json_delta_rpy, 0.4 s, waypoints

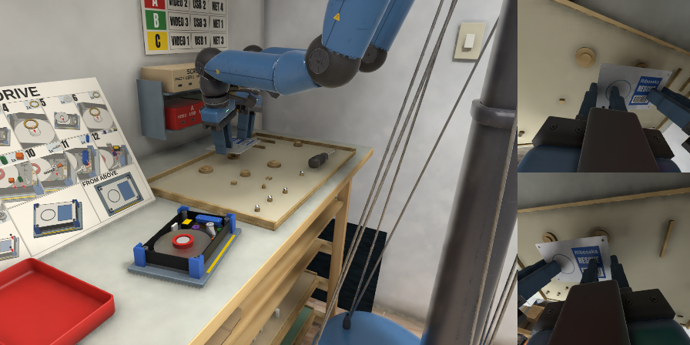R 506 -85 77, 0 24 -97, 0 -97 -24, 26. L 505 41 76, 0 -25 -97, 1 -97 25, 26. Base. Camera 40 852 360, 38 -85 -36, -91 -41 2

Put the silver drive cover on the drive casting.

{"right": {"position": {"x": -0.2, "y": 3.6, "z": 1.0}, "rotation": {"roll": 1.3, "pitch": 0.0, "yaw": -0.5}, "grip": 0.26}, "left": {"position": {"x": -0.1, "y": -4.2, "z": 1.0}, "rotation": {"roll": -0.7, "pitch": 0.0, "yaw": -0.2}, "grip": 0.25}, "base": {"forward": 0.4, "left": 5.5, "turn_left": 0.6}}
